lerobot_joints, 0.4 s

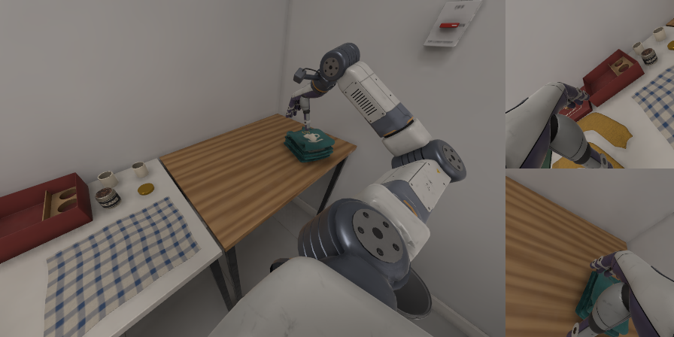R joints 108 110 -74 105 78 -89 20, 334 -632 262, 0 0 -100, 87 -50 0, 96, tips 15 -12 123, 21 106 124, 4 106 125, -13 107 121, -28 104 102. L joints 83 77 -55 131 73 -73 42, 485 265 267, 25 -6 -97, -94 22 -26, 96, tips 15 12 123, 21 -106 124, 4 -106 125, -13 -107 122, -28 -105 102. Torso joints 625. Base. Head -52 40. Camera 102 -67 526, 47 -60 -64, -79 -62 0
{"right_j1.pos": 107.7, "right_j2.pos": 110.3, "right_j3.pos": -73.5, "right_j4.pos": 105.3, "right_j5.pos": 78.5, "right_j6.pos": -89.2, "right_j7.pos": 20.4, "right_grip.pos": 100, "right_thumb_x.pos": 14.6, "right_thumb_y.pos": -12.3, "right_thumb_z.pos": 122.9, "right_index_x.pos": 21.2, "right_index_y.pos": 106.2, "right_index_z.pos": 124.0, "right_middle_x.pos": 4.0, "right_middle_y.pos": 106.1, "right_middle_z.pos": 125.1, "right_ring_x.pos": -12.9, "right_ring_y.pos": 106.5, "right_ring_z.pos": 121.1, "right_little_x.pos": -27.8, "right_little_y.pos": 104.4, "right_little_z.pos": 102.0, "left_j1.pos": 83.0, "left_j2.pos": 76.6, "left_j3.pos": -55.5, "left_j4.pos": 131.0, "left_j5.pos": 72.7, "left_j6.pos": -72.7, "left_j7.pos": 42.4, "left_grip.pos": 100, "left_thumb_x.pos": 14.7, "left_thumb_y.pos": 11.9, "left_thumb_z.pos": 123.1, "left_index_x.pos": 21.2, "left_index_y.pos": -105.6, "left_index_z.pos": 124.2, "left_middle_x.pos": 3.6, "left_middle_y.pos": -106.3, "left_middle_z.pos": 125.4, "left_ring_x.pos": -12.8, "left_ring_y.pos": -107.1, "left_ring_z.pos": 121.6, "left_little_x.pos": -28.2, "left_little_y.pos": -104.8, "left_little_z.pos": 101.9, "t1.pos": 624.5, "forward.pos": 0.0, "left.pos": 0.0, "turn_left.pos": 0.0, "pan.pos": -52.0, "tilt.pos": 40.0}

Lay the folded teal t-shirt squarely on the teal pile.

{"done": true}
